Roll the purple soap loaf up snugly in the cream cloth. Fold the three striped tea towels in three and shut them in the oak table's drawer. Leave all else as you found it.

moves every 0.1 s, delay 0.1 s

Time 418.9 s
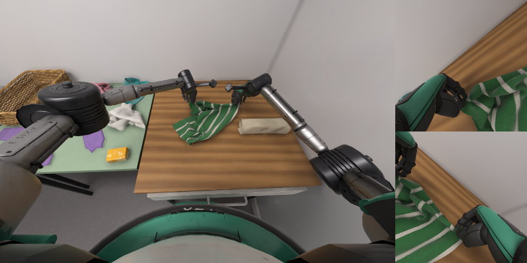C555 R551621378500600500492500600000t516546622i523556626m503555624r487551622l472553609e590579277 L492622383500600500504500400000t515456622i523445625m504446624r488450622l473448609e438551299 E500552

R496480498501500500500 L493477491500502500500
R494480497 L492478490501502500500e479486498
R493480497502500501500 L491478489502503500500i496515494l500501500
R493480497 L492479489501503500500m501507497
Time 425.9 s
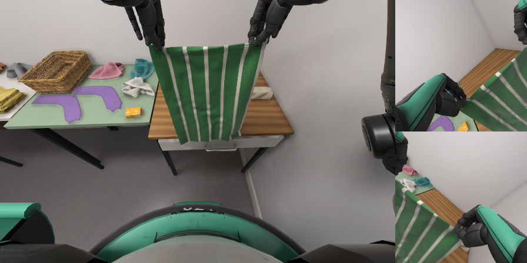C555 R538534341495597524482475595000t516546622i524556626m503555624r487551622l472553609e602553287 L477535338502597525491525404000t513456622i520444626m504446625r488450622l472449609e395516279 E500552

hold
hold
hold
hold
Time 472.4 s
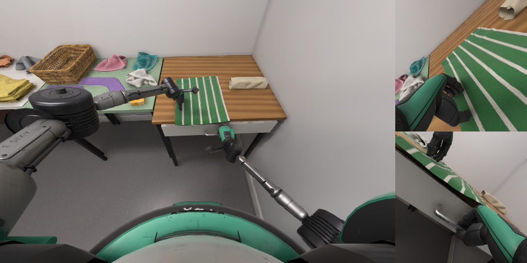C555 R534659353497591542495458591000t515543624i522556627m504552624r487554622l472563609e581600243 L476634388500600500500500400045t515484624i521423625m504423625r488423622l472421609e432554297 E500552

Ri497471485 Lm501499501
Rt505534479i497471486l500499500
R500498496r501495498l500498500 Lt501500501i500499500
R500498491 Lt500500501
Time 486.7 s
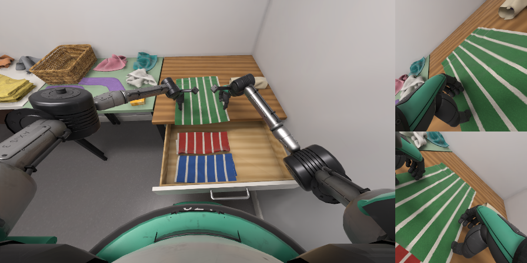C555 R535623382500600500483500599046t515516624i521577626m504577625r487578622l472580609e576583280 L475634388499600500500500400046t515484624i522423625m504423625r488423622l472421609e432554297 E500552

R499514530 Li499500500
R499518526501500500500
R500519516
R500515507 Lt500500501m500500501
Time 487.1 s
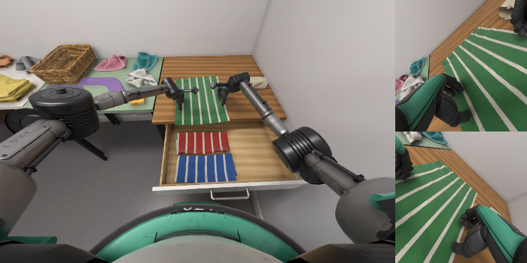C555 R534629393500600499482501598046t515516624i521577626m504577625r487578622l472580609e567576289 L475634388500600500500500400046t515484624i521423625m505423625r488423622l472421609e432554297 E500552

R501509502 Lm499500501
hold
hold
hold
R499502501
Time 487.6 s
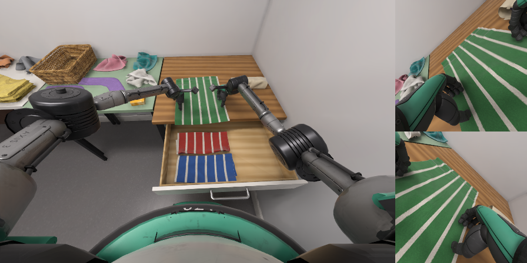C555 R534633394500600500483500598046t515516624i521577626m504577625r487578622l472580609e564575290 L475634388500600500500500400046t515483625i521423625m504423626r488423622l472421609e432554297 E500552

R498503502
Lt500501499
hold
hold
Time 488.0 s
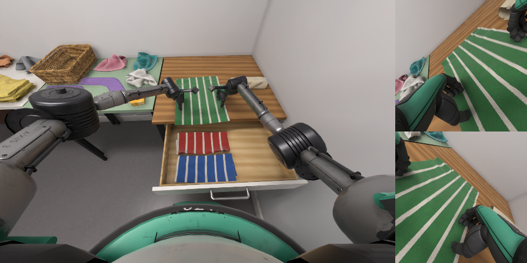C555 R534633394500600500483500598046t515516624i521577626m504577625r487578622l472580609e564574291 L476634388500600500500500400046t515484625i521423625m504423626r488423622l472421609e432554297 E500552

hold
R500501500
Lm501500500
R499501500
hold
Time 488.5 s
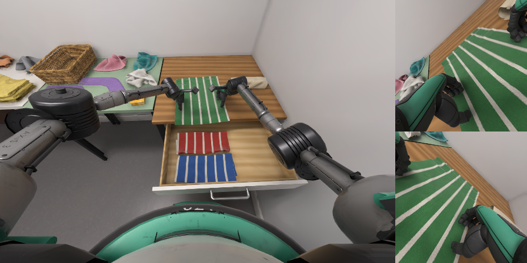C555 R534634394500600500483500598046t515516624i521577626m504577625r487578622l472580609e563574291 L475634388500600500500500400046t515484624i521423625m504423625r488423622l472421609e432554297 E500552

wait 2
R500501500
hold
R500501500
Lm499500500
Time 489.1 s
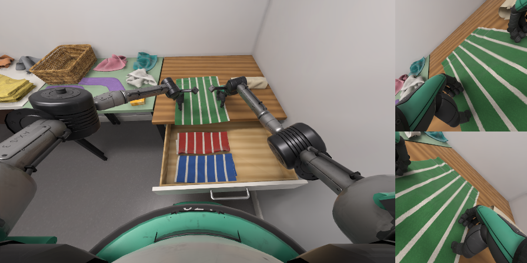C555 R534634394500600500483500598046t515516624i521577626m504577625r487578622l472580609e563574291 L475634388500600500500500400046t515484624i521423625m504423625r488423622l472421609e432554297 E500552

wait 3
Rt500502500i500496500m500497500r500497500l500496500 Lt500498500i500502500m500503500r500503500l500503500
Rt500508500i500491500m500491500r500491500l500491500 Lt500492500i500508500m500508500r500508500l500508500
Rt500511500i500487500m500488500r500488500l500487500 Lt500488500i500512500m500512500r500512500l500512500
Rt500511500i500492500m500488500r500488500l500489500 Lt500489500i500512500m500511500r500512500l500511500
Rt500510500i500493500m500495500r500494500l500495500 Lt500490500i500505500m500505500r500505500l500505500
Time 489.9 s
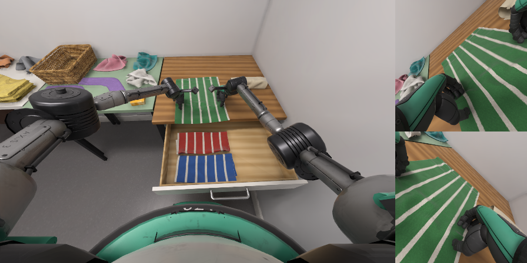C555 R534634394500600500483500598029t515523624i521567626m504568625r487568622l472569609e563574291 L475634388500600500500500400030t515476624i521431625m504431625r488432622l472430609e432554297 E500552

Rt500503500m500496500r500496500l500497500 Lt500498500i500505500m500504500r500503500l500503500
Rt500503500 Lt500498500
Ri500497499r500495500l500495500 Li500502500m500501500r500505500l500505500
Rt500507498i500495498m500497499r500493500l500493500 Lt501494499i500503499m500501500
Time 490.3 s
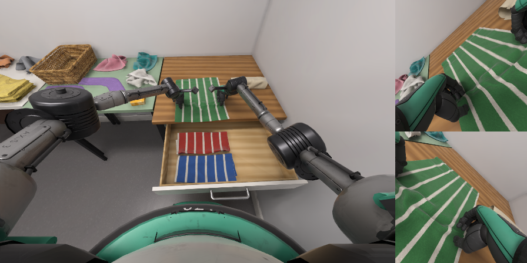C555 R534634394500600500483500598019t515529624i521562626m504563625r487563622l472565609e563574291 L475634388500600500500500400019t515471624i521436625m504437625r488436622l472435609e432554297 E500552

Rt501510497i500493498m500496499 Lt501490497i500505498m500502499r500504500l500504500
Lt501491498
Rt500505499 Lr500502500
Rt500501500r500499500l501499500 Li500502500m500501500r500501500
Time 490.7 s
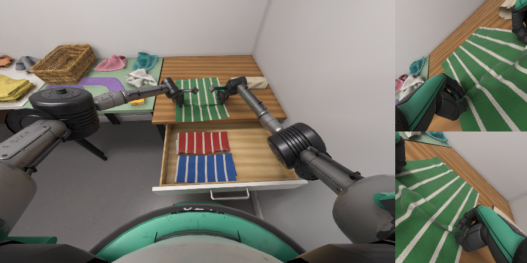C555 R534634394500600500483500598004t516538622i521556624m504559624r487556622l472558609e563574290 L475635388500600500500500400008t516463622i521440624m504438624r488441622l472439609e432554297 E500552

Rt499499501i500501501r500498500l501498500 Lr500501500l500501500
Rt499497501 Lt500498499i500502500m500502500r500501500
Lt500497499i500503500l500502500
Rt501508498i500495499m500497500r500498500l500498500 Lt501488496i500507498m501505499r500501500
R500501500t502520493i499489496m500494498 Lt502478490i500513495m501507498r500501500
Rt503527487i499485493m500491496 Lt502478489i500513494m501507497r500502500l501501500
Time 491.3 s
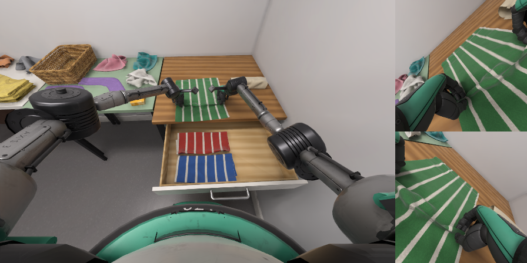C555 R534634394500600500483500598005t515537623i521555625m504558625r487554622l473556609e563574290 L475635388500600500500500400002t516459621i521443624m504441624r488443622l472441609e432554297 E500552

Rt503526488i499485494m500492497r500498500l500498500 Lt502479490i499514495m500506498l501502500
Ri499484493 Lm500506498r500502500
Rt503525487 Lt502479490l500502500
Rt503526487i499482493m501491497r500498500l500498500 Lt502478489i499516494m500507498r500502500l500502500
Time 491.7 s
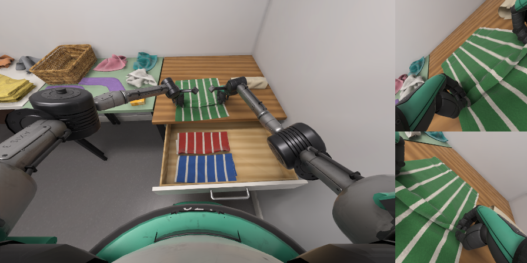C555 R534634394500600500483500598000t516541622i520555625m504555624r487552622l473554609e563574291 L476634388500600500500500400000t516456621i521443624m504443624r488445622l473443609e432554297 E500552

Lm500508497r500502500l500502500
Rt504527487 Lt503477488i500517493r500502500l500502500
Rt505528486i503481492m501491496r500498500l500498500 L499502500500500500500i500517493r500502500l500502500
Lt503476488
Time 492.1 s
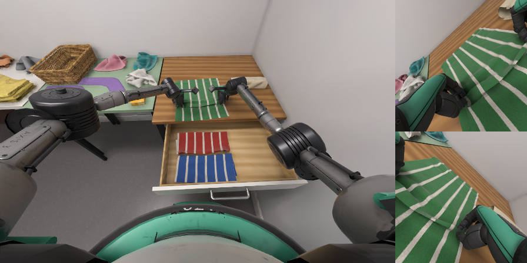C555 R534634394500600500483500598000t514540623i517555625m504554625r487550622l472552609e563574291 L476634388500600500500500400000t516456621i521443625m504445624r488447622l473445609e432554297 E500552

Lm501507497
R501501500m500491496 Lr500501500
R501498500 L500499500i498518493l500501500
R500495500 L500495500
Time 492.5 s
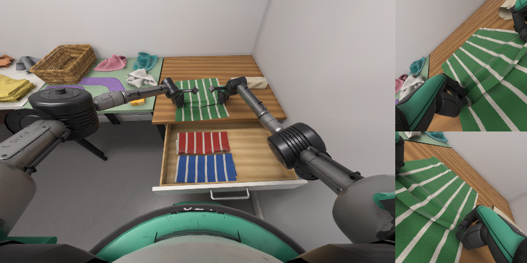C555 R534634394500600500483500598000t514540623i516555625m505554625r487549622l472550609e563574291 L475634388500600500500500400000t518456622i522443625m504445624r488448622l473446609e432554297 E500552

R500489500 L500490500e496491502
R500483500 L500484500t501475487m500508497r500501500
R501480499 L500480500
R500479498 L501480499500501500500
